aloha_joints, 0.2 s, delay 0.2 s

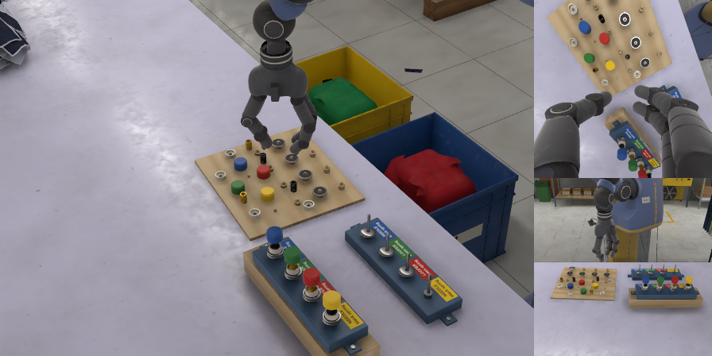R joints -1 127 -11 107 -67 32 6, 542 -715 1090, 0 2 -100, -25 97 2, 36, tips 0 -30 177, 15 28 178, -15 28 178. Torso joints 626. Base. Camera 1848 -163 2124, -71 -32 -62, -38 92 -4
[-0.014, 2.211, -0.187, 1.866, -1.161, 0.560, 0.102, 0.23, 0.000, -0.030, 0.177, 0.015, 0.028, 0.178, -0.015, 0.028, 0.178, 0.626, 0.000, 0.000, 0.000]

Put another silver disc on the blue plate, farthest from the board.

[0.223, 2.289, -0.511, 1.951, -1.084, 0.569, 0.108, 0.24, 0.000, -0.029, 0.176, 0.015, 0.028, 0.178, -0.015, 0.028, 0.178, 0.626, 0.000, 0.000, -0.001]
